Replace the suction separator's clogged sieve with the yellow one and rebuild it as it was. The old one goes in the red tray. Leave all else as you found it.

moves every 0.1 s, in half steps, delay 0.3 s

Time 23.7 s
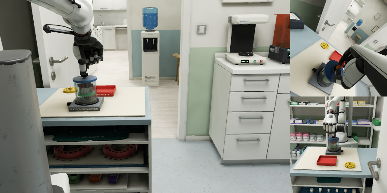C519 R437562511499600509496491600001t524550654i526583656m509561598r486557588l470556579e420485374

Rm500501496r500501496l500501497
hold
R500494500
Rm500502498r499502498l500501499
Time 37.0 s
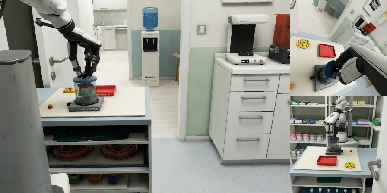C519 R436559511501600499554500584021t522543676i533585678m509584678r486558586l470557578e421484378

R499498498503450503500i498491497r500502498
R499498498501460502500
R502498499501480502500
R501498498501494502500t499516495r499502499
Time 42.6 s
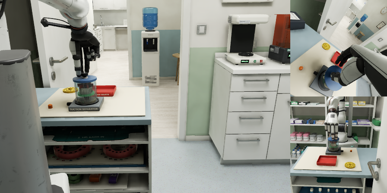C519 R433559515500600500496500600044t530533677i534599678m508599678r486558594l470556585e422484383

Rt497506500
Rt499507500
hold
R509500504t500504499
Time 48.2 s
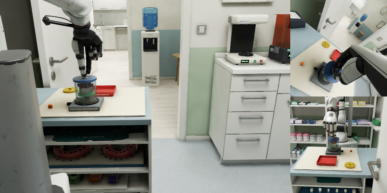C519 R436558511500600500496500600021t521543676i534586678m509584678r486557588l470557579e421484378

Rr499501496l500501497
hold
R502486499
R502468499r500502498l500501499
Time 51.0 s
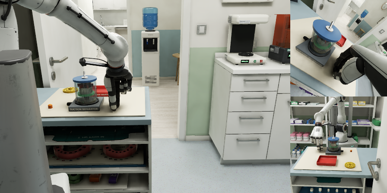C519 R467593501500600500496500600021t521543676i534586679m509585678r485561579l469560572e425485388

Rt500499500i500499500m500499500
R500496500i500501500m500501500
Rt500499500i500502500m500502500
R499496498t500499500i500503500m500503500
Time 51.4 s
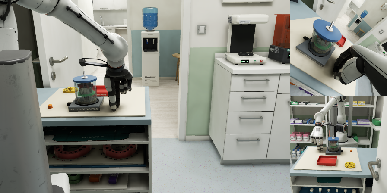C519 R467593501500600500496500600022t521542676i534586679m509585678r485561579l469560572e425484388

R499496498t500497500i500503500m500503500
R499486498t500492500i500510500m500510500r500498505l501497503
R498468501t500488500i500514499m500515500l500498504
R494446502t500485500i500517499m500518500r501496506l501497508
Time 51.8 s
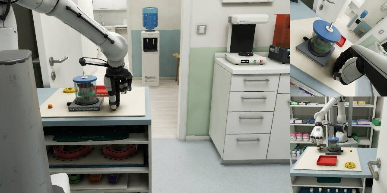C519 R467592501500600500496500600026t521541677i534589679m509587678r485561579l469560572e425484388

R488426503t500483500i500516500m500517500r500498507l501500505
R481410505t501482500i500516500m500517500r500499506l501500503
R475404509t501482500i500517500m499517500r500501505l501500502
R472406510t500483500i500517500m499517500r500500503l500500502
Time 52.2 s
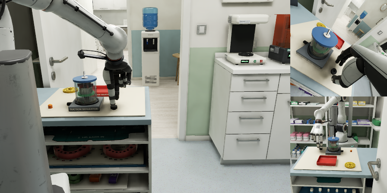C519 R466584501500600500496500600058t521526677i534606678m509605678r486557586l469556579e424484385

R468410511t500488500i500513500m500513500r500500503l500500502
R456424514t500495500l500500502
R441444518
R429468521l501499501
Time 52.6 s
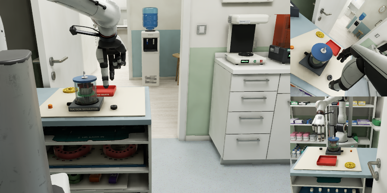C519 R460563503500600501496499600103t521503677i534628678m509627678r486557592l469556582e420484380

R426486524l501499501
R431500521
R445506517
R463510510
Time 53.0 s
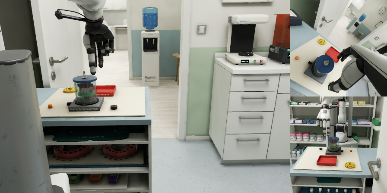C519 R447552507500600500496500600110t521501677i534632678m509632678r486557594l469556584e420484377

R483516505
R494514500
R499508498
hold
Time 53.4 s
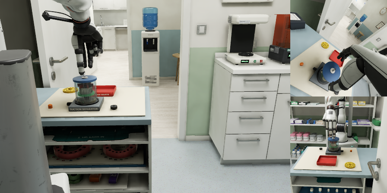C519 R436554510501600500496500600110t521501677i534632678m509632678r486557594l470555584e420484377

hold
hold
hold
hold
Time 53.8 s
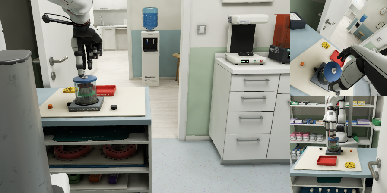C519 R436556510500600500496500600110t521501677i534632678m509632678r486557594l470555584e421484377

hold
R500518500
R500540500
R500554500
R500552500
R499540498
R499526498
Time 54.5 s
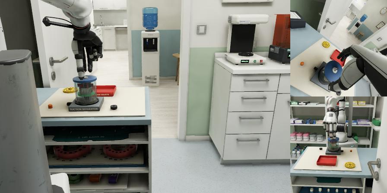C519 R436560511500600500496500600110t521501677i534632678m509632678r486557594l470555584e421484378

R499510498
hold
hold
Rt500502500i500498500m500498500
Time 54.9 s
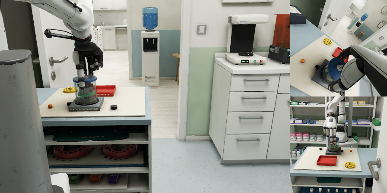C519 R436569511500600500496500600110t521501677i534632678m509632678r486557594l470555584e421484380

Rt500504500i500496500m500495500
Rt500504500i500496500
Rt500504500i500496500m500495500
Rt500504500i500496500m500495500
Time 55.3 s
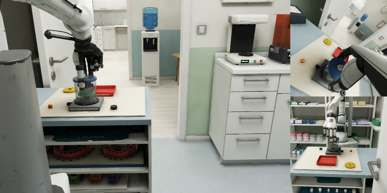C519 R436569511500600500496500600108t521502677i534631678m509631678r486557594l470555584e421484379

Rt500504500i500496500m500495500
Rt500504500i500495500m500495500
Rt500504500i500495500m500495500
Rt500504500i500495500m500495500
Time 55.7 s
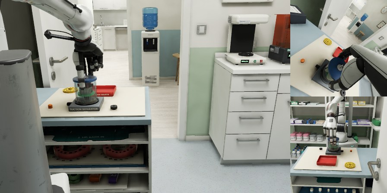C519 R436569511500600500496500600097t522507677i534625678m509624678r486557594l470555584e421484379

Rt500504500i500495500m500499500
Rt499500500i499500500
Rt500505500i500498500m500497499r500500499l500500499
Rt500511500i499496500m500494499r500500496l501500496
R502500499t501514500i500493500m500493499l501501496
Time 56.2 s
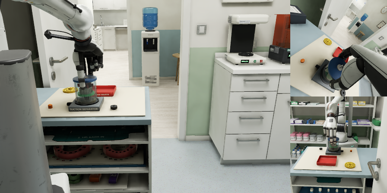C519 R436569511500600500496500600088t522511677i534619678m509620678r486557594l470555584e421484379

R502496499r500500496l501501496
R500476500t500514500i500492500m500492499r500500496l501501496
R500452500t500514499r500500496
R500422500r500501496l500501497
R500404500r500501496l500501497
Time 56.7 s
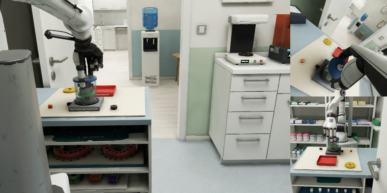C519 R436569511500600500496500600085t522512677i534619678m509619678r486557590l470556580e421484379

R500394500
R502396499r500501496l500501497
R507410504
R518426512
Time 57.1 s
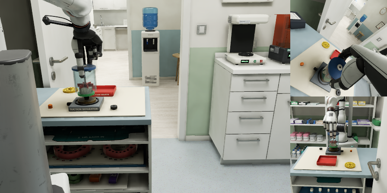C519 R436554511500600501496499600085t521512677i534619678m509618678r486557584l470558576e420484377

R540452524498500501500r499502499l500501499
R559478536
R575510546
R580534549t501514500r500502499
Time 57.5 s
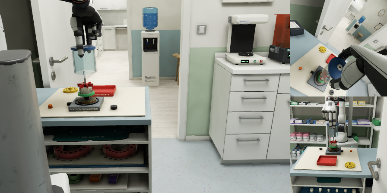C519 R438535512500600501496499600085t521512677i534619678m509618678r486558581l469559573e421484379

R577554546
R574566544
R569570541
R569568539
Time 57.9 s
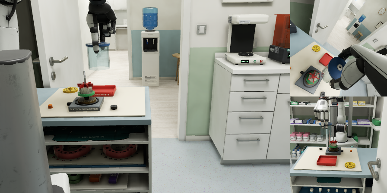C519 R452536521500600499496501600085t521512677i534619678m509618678r486560580l469560572e425485393

R566570538
R562570537
R550570530
R534568518
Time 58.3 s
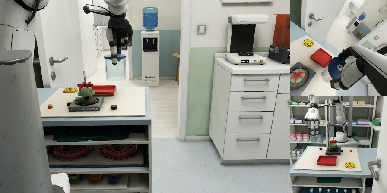C519 R469551531499600499496501600085t522512677i534619678m509618678r486561579l469560572e432488405

R517558508
R507546502
R500534500
R499520498
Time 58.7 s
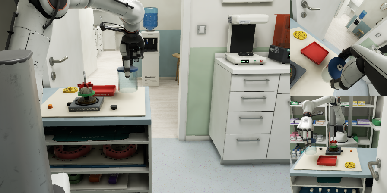C519 R480567538499600499496501600085t522512677i534619678m509618678r486561579l469560572e439493415

R497508497
hold
hold
Rt501507500i499497500m500497500
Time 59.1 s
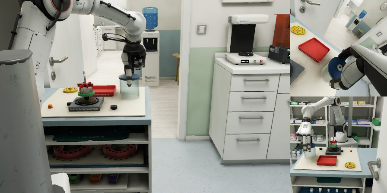C519 R481575539500600500496500600085t522512677i534618678m509618678r486561579l469560572e440493417

Rt501500500i500500501m500499500
R499502496t500499500i500501500m500501500
Rt500499500i500501500m500502500
R497498497t500498500i500502500m500502500
R498492499t500497500i500503500m500503500
R499474498t500492500i500509500m500510500r500498505l501498504
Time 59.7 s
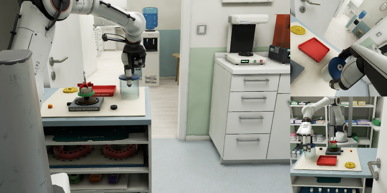C519 R481575538500600500496500600088t522511677i534620679m509619678r486561579l469560572e440493416

R499450498t500491500i500510500m500511500l500498504
R499428498t500494500r500497509l501497508
R495418497r500498507l500499505
R482430488r500500505l500500504
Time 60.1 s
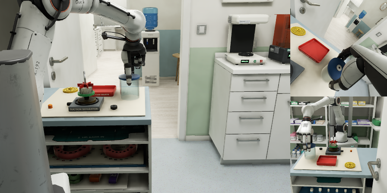C519 R481572538500600500496500600101t522505677i534627679m509627678r486560582l469558574e440493416

R467450478i499501499r500500503l500500502
R443474464r500500503l501500502
R422490451l501500502
R410496442r500500502l501500502
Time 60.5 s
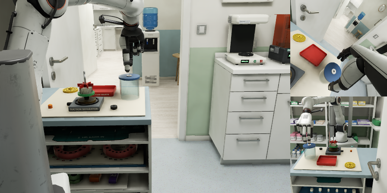C519 R479556537500600500496500600110t522501677i534632679m509632678r486558590l469557581e438492414

R407498440
R405502441l500499501
R408504442l500499501
R417504446
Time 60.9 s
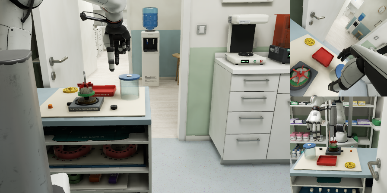C519 R462554527500600501497499600110t522501677i533632678m509632678r486558593l470556583e430487401

R430508455
R448520469
R465534476
R482534488
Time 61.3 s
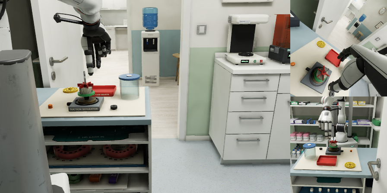C519 R443556515501600501497499600110t522501677i533632678m509632678r486557594l470555584e422484384

R493526496
R500512500
R502504499
hold
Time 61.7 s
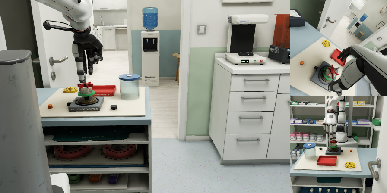C519 R436562511500600500496500600110t522501677i533632678m509632678r486557594l470555584e421484378

hold
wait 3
R499516498t500504500i500493500m500494500
R499534498t500510500i500488500m500489500
R499550498t500511500i500487500m500488500
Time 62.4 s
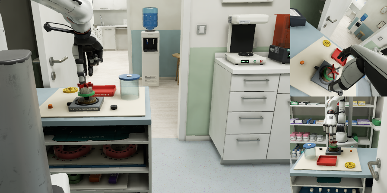C519 R436563511500600500496500600110t522501677i533632678m509632678r486557594l470555584e421484379

R499556498t500510500i500494500m500495500
R499552498t500503500i500496500m500495500
R500542500t499502500
R500530500t500499500i500499500m500499500
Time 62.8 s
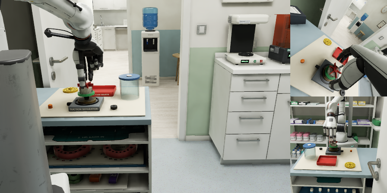C519 R436570511500600500496500600091t522509677i533621678m509622678r486557594l470555584e421484380

R501518498t500505499i500497500m500498499r500500499l501500499
R501508498t500502500i501500500m500499500r500499500l501500500
Rt500504500i500498500m500497500r500500499
Rt500499500i500501500m500501500r500500501l500500501
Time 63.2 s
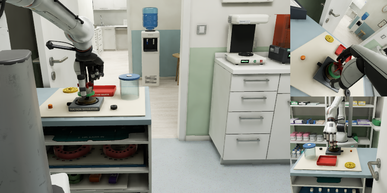C519 R436580511500600500496500600083t521513677i533617678m509618678r486557594l470555584e422484383

R499498498m500501500
Rt500502500i500497500m500497500
Rt500505500i500495500m500495500
Ri500495500m500495500
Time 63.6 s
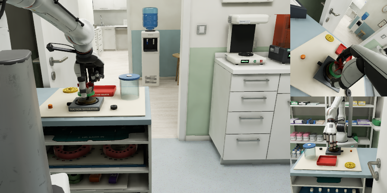C519 R436581511500600500496500600079t522516677i533616678m509616678r486557594l470555584e422484383

Rt500505500i500495500m500495500
Rt500504500i500495500m500495500
Rt500504500i500495500m500495500
Rt499500500i500500501m500499500
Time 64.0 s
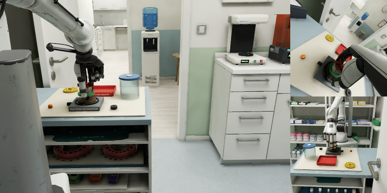C519 R436581511500600500496500600070t522520677i533612678m509612678r486557594l470555585e422484383

Rt500506500i500498500m500498500r500500498l500500498
Rt500511499i500495499m500496499r500500496l501500496
Rt501514498i499493499m500494498r500500496
R500496500i499494499r500500496l501501496
R500478500t501514498i499492499m500492498r499500496l501501496
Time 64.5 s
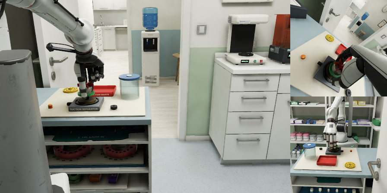C519 R436581511500600500496500600066t521522677i534609678m509609678r486557593l470555584e422484383

R500456500r499500496
R500428500r500501496l500501497
R500410500r500501496l500501497
R500404500
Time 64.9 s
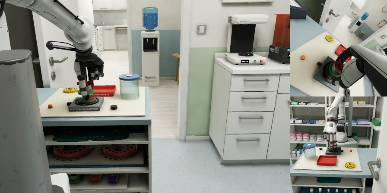C519 R436578511500600500496500600064t522523677i534609678m509608678r486557587l470556578e422484382

R500408500r500501496l500501497
R502422499
R508438498
R519466493r499502498l500501499
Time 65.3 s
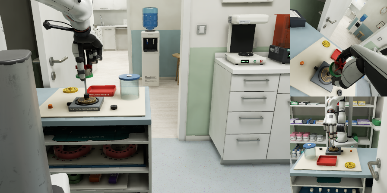C519 R436559511500600500496500600064t522523677i534609678m509608678r486558583l470558575e421484378

R534494489
R551524482
R565550478
R567572478
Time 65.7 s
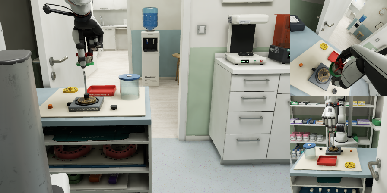C519 R439548510500600500496500600064t522523677i534609678m509608678r486559580l469559573e420484377

R563584479
R561592479
R557590480
R549584483
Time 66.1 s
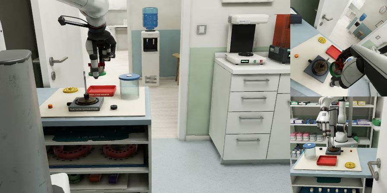C519 R452561505499600500496500600064t522523677i534609678m509608678r486560580l469559572e420484378

R539576485
R524566489
R511554495
R503536497
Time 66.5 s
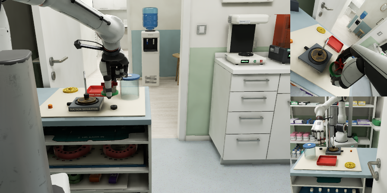C519 R464580502499600500496500600064t522523677i534609678m509608678r486560580l469559572e422484383

R499524498
hold
hold
hold
